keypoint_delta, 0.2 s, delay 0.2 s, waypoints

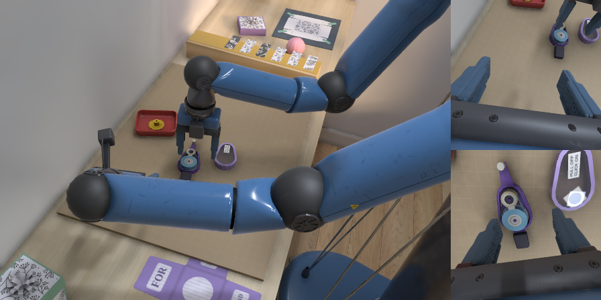R -13 746 766, -1 100 -1, 99 1 -11, 71. L -146 670 598, 8 64 76, 99 0 -11, 94. Base. Camera 1629, 5 69 72, 100 -7 0

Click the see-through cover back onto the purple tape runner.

R561497516495500503506500501 L501500501 B500500500
